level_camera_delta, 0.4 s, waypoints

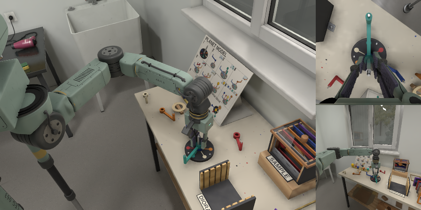R 69 752 618, 1 100 0, -77 1 64, 23. Base. Camera 801, -8 66 74, 99 11 0

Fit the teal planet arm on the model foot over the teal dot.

R499500500500500500513 B500500500
